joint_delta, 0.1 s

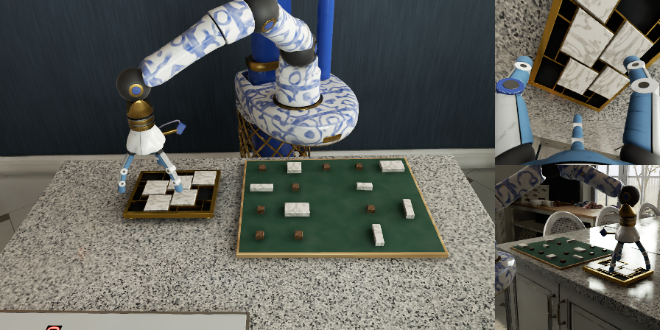R joints 39 53 -46 78 39 65 -67, 295 -504 56, 1 0 -100, 93 -38 1, 142, tips 0 -81 147, 71 41 147, -70 41 147. Torso joints 522. Base. Camera 1227 -547 694, -79 25 -56, 33 94 -5

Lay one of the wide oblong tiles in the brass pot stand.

R500500500501500499500500t500498499i501501500m499501500 B500500500
